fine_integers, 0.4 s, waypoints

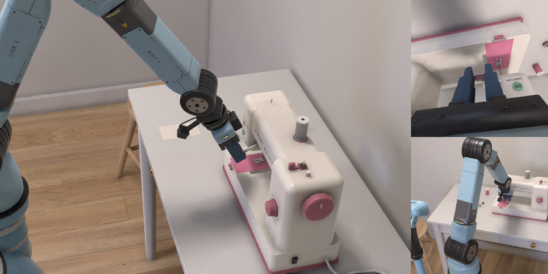R 530 -487 922, 32 -33 -89, 71 71 0, 21. Camera -658 -1043 2008, 69 37 -62, 50 -87 3
53039,-48723,92174,10282,24853,-2524,2099

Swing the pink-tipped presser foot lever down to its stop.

53347,-48966,91085,10256,24950,-2471,1569
